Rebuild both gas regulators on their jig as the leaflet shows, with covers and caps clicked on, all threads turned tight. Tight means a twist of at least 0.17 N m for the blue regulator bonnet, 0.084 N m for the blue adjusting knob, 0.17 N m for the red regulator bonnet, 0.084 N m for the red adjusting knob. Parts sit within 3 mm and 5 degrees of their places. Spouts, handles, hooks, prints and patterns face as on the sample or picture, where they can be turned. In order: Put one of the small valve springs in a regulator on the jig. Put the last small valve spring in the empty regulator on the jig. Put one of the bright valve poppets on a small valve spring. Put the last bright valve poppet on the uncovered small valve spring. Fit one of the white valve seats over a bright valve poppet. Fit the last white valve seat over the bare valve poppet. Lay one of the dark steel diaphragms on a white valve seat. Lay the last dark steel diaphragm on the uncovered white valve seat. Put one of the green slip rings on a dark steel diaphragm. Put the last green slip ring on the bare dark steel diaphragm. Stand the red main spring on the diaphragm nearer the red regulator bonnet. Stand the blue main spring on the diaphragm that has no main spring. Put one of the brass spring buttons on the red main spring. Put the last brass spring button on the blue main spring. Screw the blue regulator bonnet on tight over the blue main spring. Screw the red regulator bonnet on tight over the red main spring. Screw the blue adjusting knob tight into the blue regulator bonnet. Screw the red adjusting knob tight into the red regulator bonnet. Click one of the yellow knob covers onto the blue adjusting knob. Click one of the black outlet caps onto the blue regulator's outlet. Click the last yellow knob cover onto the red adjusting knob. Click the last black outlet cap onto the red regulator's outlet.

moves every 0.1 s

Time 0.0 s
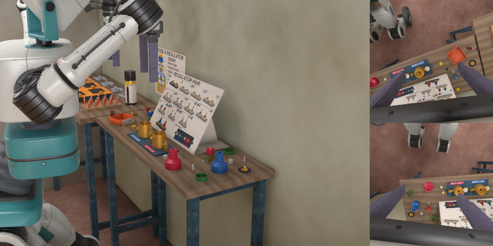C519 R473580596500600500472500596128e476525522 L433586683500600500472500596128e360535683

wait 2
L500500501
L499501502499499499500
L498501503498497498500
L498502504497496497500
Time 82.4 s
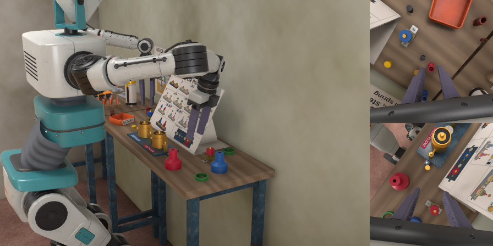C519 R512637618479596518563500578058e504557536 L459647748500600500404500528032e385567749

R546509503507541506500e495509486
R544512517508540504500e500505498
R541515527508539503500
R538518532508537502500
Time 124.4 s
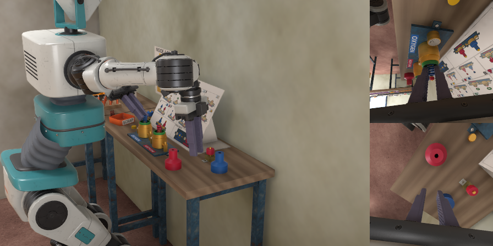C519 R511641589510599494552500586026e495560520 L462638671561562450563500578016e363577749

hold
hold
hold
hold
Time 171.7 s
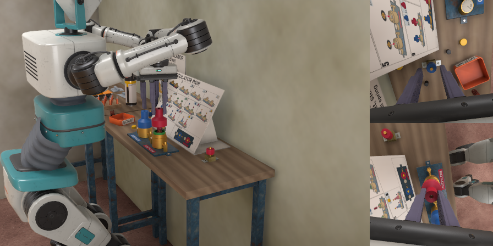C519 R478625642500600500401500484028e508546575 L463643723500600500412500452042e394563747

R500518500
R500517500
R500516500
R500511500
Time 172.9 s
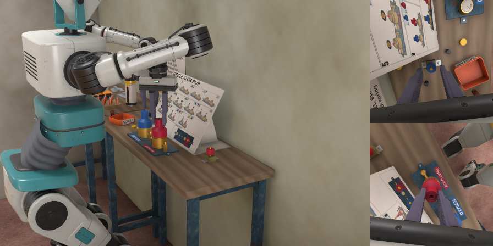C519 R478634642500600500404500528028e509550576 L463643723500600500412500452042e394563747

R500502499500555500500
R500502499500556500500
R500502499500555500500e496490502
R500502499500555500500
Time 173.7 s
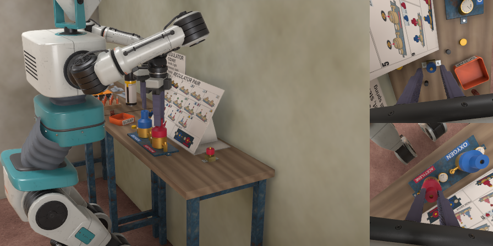C519 R478634642500600500527500596028e506541577 L463643723500600500412500452042e394563747

R500502500500555500500e494488503
R500502500500555500500
R500502500500556500500
R500502500500556500500e492487504
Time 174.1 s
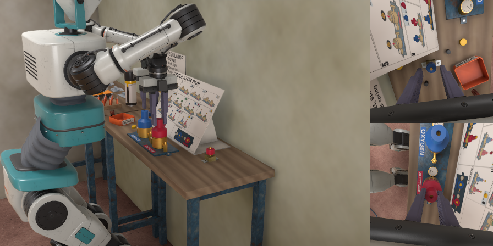C519 R478634642500600500594500535028e503536578 L463643723500600500412500452042e394563747

R500502501500555500500
R500502501500555500500
R501502501500555500500e490485506
R501502501500555500500
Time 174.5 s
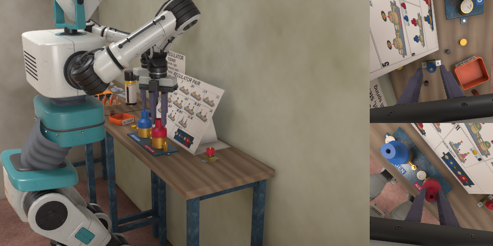C519 R478634642500600500593500464028e499530580 L463643723500600500412500452042e394563747

R501502501500555500500
R501502501500555500500
R501502500500555500500e484483508
R501502500500555500500
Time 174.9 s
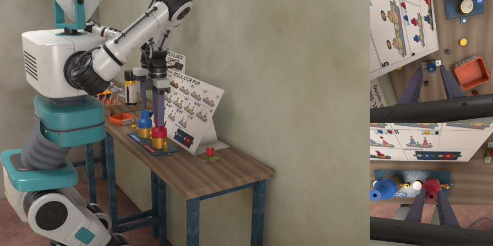C519 R478634642500600500526500404028e494523583 L463643723500600500412500452042e394563747

R501502500500556500500
R501502500500556500500
R501502500500553499500
R501502500500543499500
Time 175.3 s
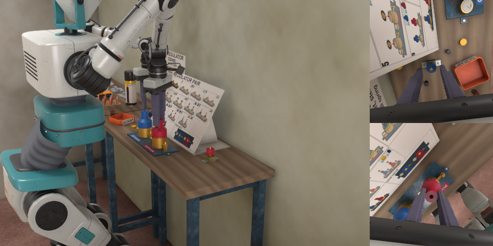C519 R478634642500600500456500410028e486517587 L463643723500600500412500452042e394563747

R501502500500532500500
R501502500500518500500
hold
hold
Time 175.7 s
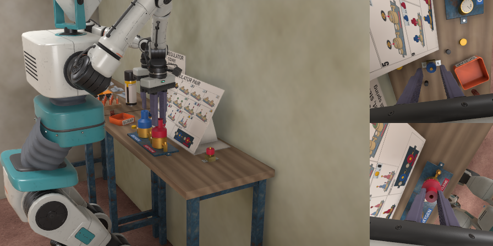C519 R478634642500600500432500427028e482514589 L463643723500600500412500452042e394563747

R501502499500502500510
R501502499500503500500
hold
R501502500500498500500
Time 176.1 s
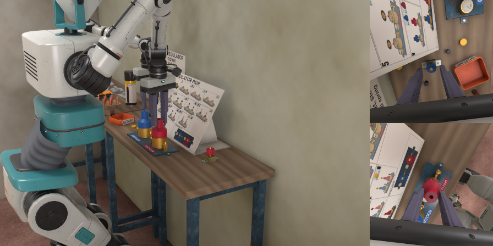C519 R478635642500600500430500429038e482514589 L463643723500600500412500452042e394563747

R501501500500479500500
R500500500500459500500
R500500500500450500500
R500500500500449500500
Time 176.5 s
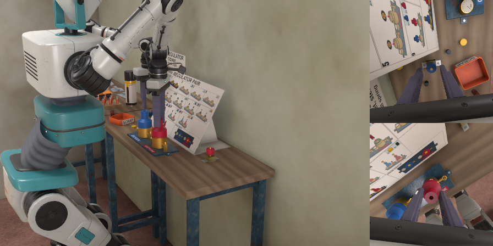C519 R478635642500600500484500401038e488518586 L463643723500600500412500452042e394563747

R500500500500449499500
R500500500500449500500
R500500500500449500500
R500500500500449500500
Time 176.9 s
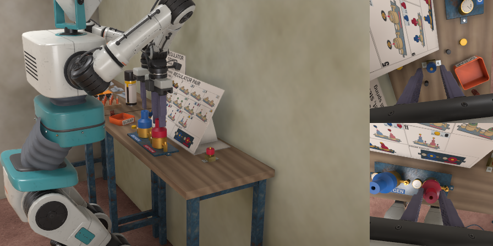C519 R478635642500600500558500419038e496526582 L463643723500600500412500452042e393563747

R500500500500448500500e511513494
R500500500500448500500
R500501500500449500500
R500501500500449500500
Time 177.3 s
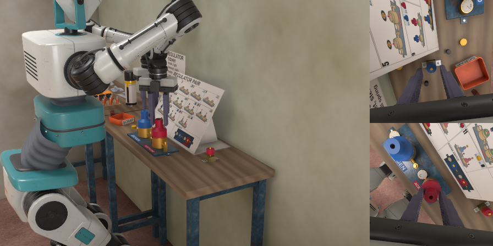C519 R478635642500600500599500484038e500532580 L463643723500600500412500452042e393563747

R500500500500448500500e507511496
R499500500500448500500
R500500500500449500500
R500500500500449501500e506511497
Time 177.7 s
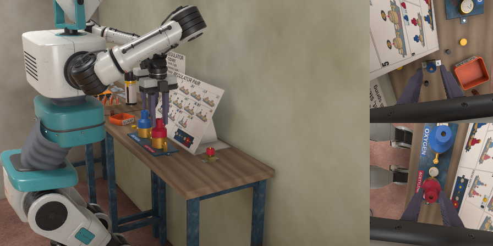C519 R478635642500600500581500559038e504537578 L463643723500600500412500452042e393563747

R500500500500449500500
R500500500500448500500
R500500499499448500500
R500500500500449500500e504508499
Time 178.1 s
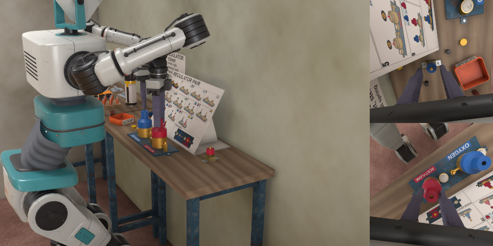C519 R478635642500600500515500599038e506543577 L463643723500600500412500452042e394563747

R500500500500449500500
R500501500500448500500
R500501500500448500500e503508499
R500500500500449500500
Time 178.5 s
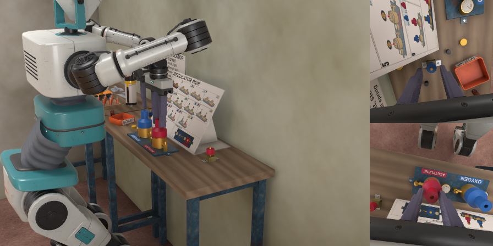C519 R478635642500600500440500580038e508546576 L463643723500600500412500452042e394563747

R500499500500449500500
R500500500500450500483e502506499
R500500500500459500500
R500500500500471500500
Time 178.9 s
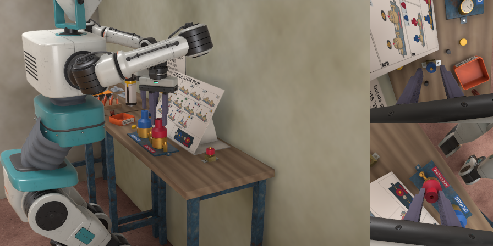C519 R478635642500600500403500525028e509549576 L463643723500600500412500452042e394563747

R500500500500484500500
R501500499500498499500
R501501499500522499500
R501501499500544500500e497492501
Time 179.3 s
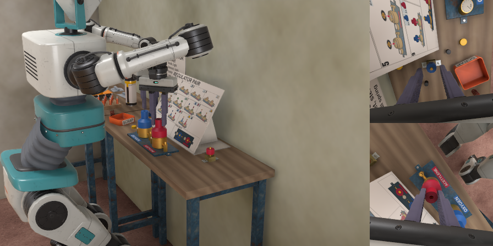C519 R478635642500600500408500538028e509550576 L463643723500600500412500452042e394563747

R501501499500554500490
R501501499500556500500
R501501499500556500500e496491502
R501501499500555500500
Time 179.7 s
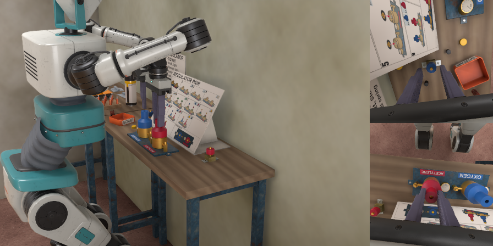C519 R478635642500600500466500594028e508546577 L463643723500600500412500452042e394563747

R501501499500555500500
R501501499500556500500e495489503
R501501499500556500500
R501501499500556500500
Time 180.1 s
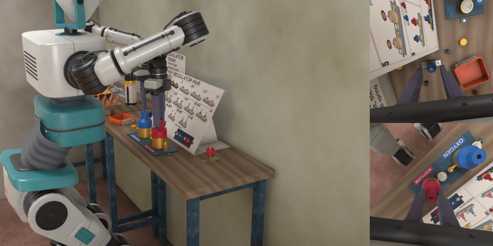C519 R478635642500600500547500588028e506541578 L463643723500600500412500452042e394563747

R501501499500556500500e494488502
R501501499500556500500
R501501499500556500500
R501501499500555500500e493486503
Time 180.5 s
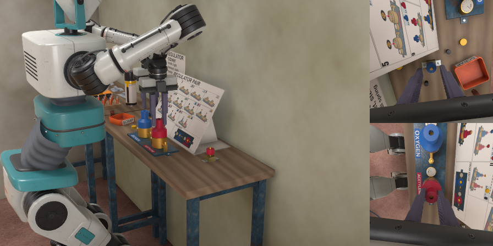C519 R478635642500600500597500525028e503537579 L463643723500600500412500452042e394563747

R501501499500555500500
R501501499500556500500
R501501499500556500500e490485504
R501501499500556500500
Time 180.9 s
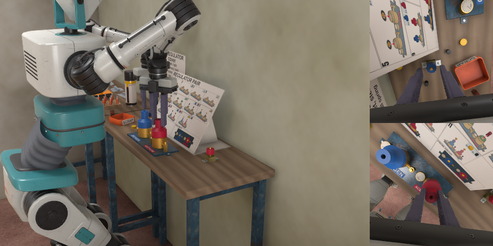C519 R478635642500600500583500445028e500530581 L463643723500600500412500452042e394563747

R501501499500556500500
R501501499500556500500
R501501499500555500500e484483507
R501501499500555500500
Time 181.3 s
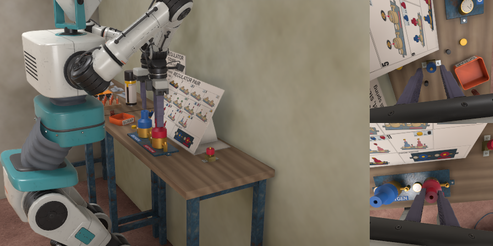C519 R478635642500600500525500403028e494524583 L463643723500600500412500452042e394563747

R501501499500556500500
R501501499500556500500
R501501499500555500500
R501501499500553500500
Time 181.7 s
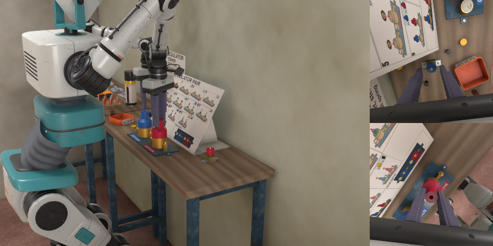C519 R478635642500600500437500422028e486517587 L463643723500600500412500452042e394563747

R501501499500544499500
R501501499499532499500
R501500499499517500500
hold
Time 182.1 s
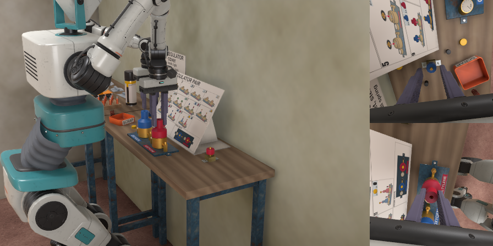C519 R478635642500600500412500452028e480513590 L463643723500600500412500452042e394563747

hold
R501500499500502500510
R501500499500503500500
R501500499499503499500
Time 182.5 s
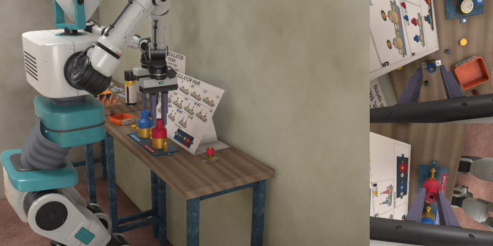C519 R478635642500600500411500455036e480513590 L463643723500600500412500452042e394563747

R501500499499498499500
R500500500500477500500
R500501501500457501500
R500501500500448500500
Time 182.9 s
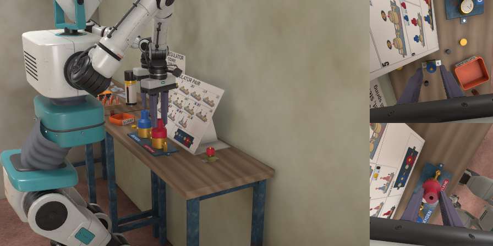C519 R478635642500600500438500421038e484515589 L463643723500600500412500452042e394563747

R500500500500446500500
R499500500500446500500
R500500500500446500500
R500500500500446500500
